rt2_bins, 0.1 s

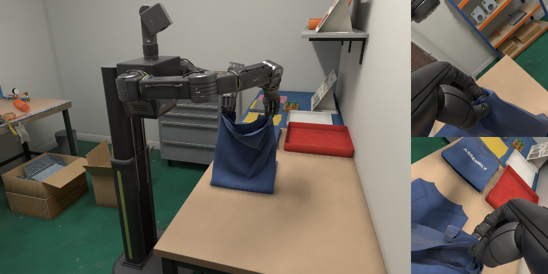R 549 31 1113, 0 -18 -98, -1 98 -18, 1, tips 13 35 103, 18 49 105, 3 49 105, -11 42 102, -24 44 92. L 372 32 1114, 0 -17 -98, -1 98 -17, 0, tips 14 -39 102, 18 -50 105, 3 -46 104, -11 -43 102, -24 -45 92. Base. Camera 699 -1172 1496, -31 88 -37, 95 32 -2

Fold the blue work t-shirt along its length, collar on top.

0 128 123 128 128 128 128 255 128 128 128 128 128 128 128 128 128 128 128 128 128 128 128 128 123 128 128 128 128 254 128 128 128 128 128 128 128 128 128 128 128 128 128 128 128 128 133 128
